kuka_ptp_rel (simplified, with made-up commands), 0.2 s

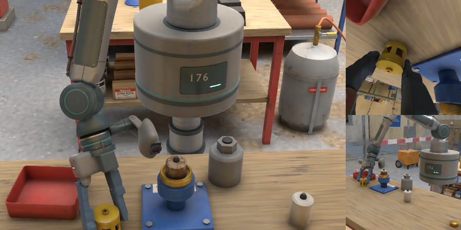R joints 41 60 93 75 29 -127, 602 -338 38, 52 16 -84, -30 96 0, 56. Torso joints 267. Camera 1311 -430 721, -82 24 -53, 28 96 0

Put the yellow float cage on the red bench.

PTP_REL {A1 0.22, A2 0.17, A3 -0.15, A4 0.12, A5 0.54, A6 -0.14}
GRIP(72.8)
